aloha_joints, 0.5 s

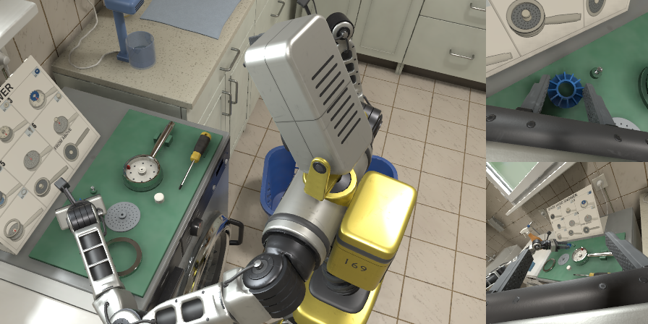R joints 6 42 54 132 -76 83 8, 348 -316 1194, 75 64 -15, 56 -75 -35, 110. L joints 54 34 -59 79 -120 46 0, 626 131 881, 58 -42 -69, -59 -81 0, 51. Torso joints 413. Base. Camera -57 604 1996, 26 -57 -78, -89 -46 3
[0.938, 0.597, -1.026, 1.383, -2.102, 0.807, 0.000, 0.46, 0.102, 0.731, 0.935, 2.311, -1.330, 1.449, 0.145, 1.00, 0.413, 0.000, 0.000, 0.000]

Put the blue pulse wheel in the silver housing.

[0.990, 0.595, -1.020, 1.474, -2.108, 0.902, 0.064, 0.37, 0.102, 0.731, 0.935, 2.311, -1.330, 1.449, 0.145, 1.00, 0.413, 0.000, 0.000, 0.000]
